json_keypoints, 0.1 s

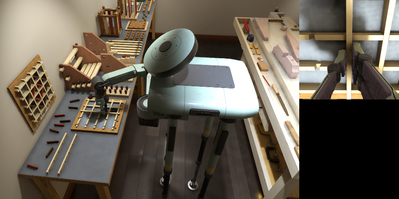R 561 -189 48, 0 0 -100, -1 -100 0, 9. Base. Camera 128 834 1133, 8 -73 -68, -99 -11 -1
{"arm": {"points": [561.4, -189.0, 168.0, 561.5, -175.0, 48.0, 561.4, -203.5, 48.0]}, "base": [0.0, 0.0, 0.000]}

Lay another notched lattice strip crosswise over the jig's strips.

{"arm": {"points": [562.7, -187.2, 165.0, 562.9, -177.4, 45.0, 562.8, -197.4, 45.0]}, "base": [0.1, -0.1, 0.000]}
